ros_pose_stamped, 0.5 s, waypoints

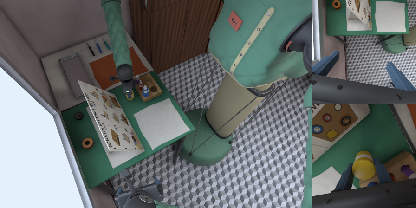R 527 -294 869, 0 0 -100, -41 -91 0, 45. L 714 245 1180, -10 -39 -91, -97 26 0, 110. Base. Camera 701 337 1880, -24 -42 -87, -87 49 0
right_pose: {position: {x: 0.5270, y: -0.2939, z: 0.8687}, orientation: {x: -0.977, y: 0.212, z: -0.001, w: 0.001}}
right_gripper: {position: 0.0446}
left_pose: {position: {x: 0.7140, y: 0.2449, z: 1.1805}, orientation: {x: 0.596, y: -0.776, z: 0.126, w: 0.164}}
left_gripper: {position: 0.1100}
base: {forward: 0.0000, left: 0.0000, turn_left: 0.000}

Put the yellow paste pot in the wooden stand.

right_pose: {position: {x: 0.5002, y: -0.2892, z: 0.9775}, orientation: {x: -0.977, y: 0.212, z: 0.000, w: 0.001}}
right_gripper: {position: 0.0349}
left_pose: {position: {x: 0.7135, y: 0.2448, z: 1.1808}, orientation: {x: 0.596, y: -0.776, z: 0.126, w: 0.164}}
